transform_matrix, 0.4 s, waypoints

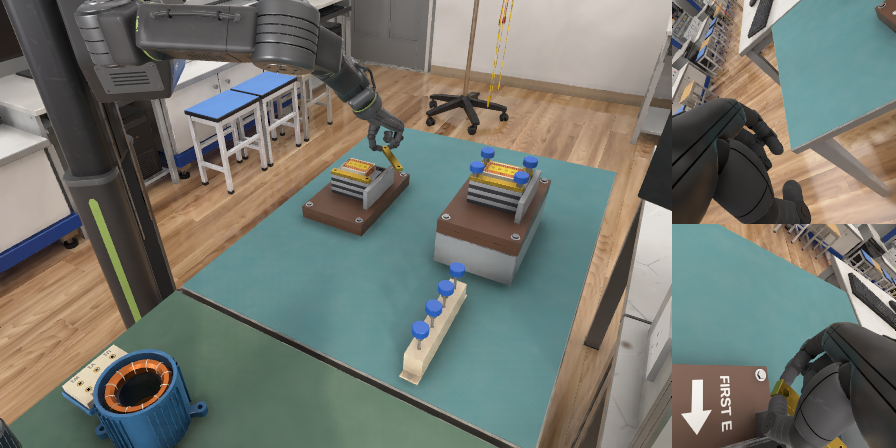R 556 -92 101, -3 -6 -100, 98 21 -5, 4, tips 15 27 91, 16 50 92, 5 38 53, -9 36 47, -18 35 43. L 453 289 181, 0 0 -100, -93 38 0, 16, tips 14 -20 90, 14 -59 92, 5 -36 62, -8 -34 55, -18 -33 50. Base. Camera 354 -1074 617, 7 81 -58, 99 -11 -3
right matrix: -0.217 0.976 -0.035 0.556 0.975 0.214 -0.055 -0.092 -0.047 -0.046 -0.998 0.101; gripper: 0.004; thumb: 0.015 0.027 0.091; index: 0.016 0.050 0.092; middle: 0.005 0.038 0.053; ring: -0.009 0.036 0.047; little: -0.018 0.035 0.043
left matrix: -0.377 -0.926 0.003 0.453 -0.926 0.377 -0.003 0.289 0.001 -0.004 -1.000 0.181; gripper: 0.016; thumb: 0.014 -0.020 0.090; index: 0.014 -0.059 0.092; middle: 0.005 -0.036 0.062; ring: -0.008 -0.034 0.055; little: -0.018 -0.033 0.050
base: 0.000 0.000 0.000

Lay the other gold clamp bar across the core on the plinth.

right matrix: -0.654 0.756 -0.028 0.498 0.754 0.649 -0.102 -0.071 -0.059 -0.087 -0.994 0.108; gripper: 0.000; thumb: 0.017 0.046 0.079; index: 0.020 0.032 0.079; middle: 0.005 0.037 0.053; ring: -0.009 0.036 0.046
left matrix: -0.377 -0.926 0.004 0.453 -0.926 0.377 -0.002 0.290 0.001 -0.004 -1.000 0.181; gripper: 0.015; thumb: 0.014 -0.019 0.090; middle: 0.006 -0.036 0.062; little: -0.018 -0.033 0.049
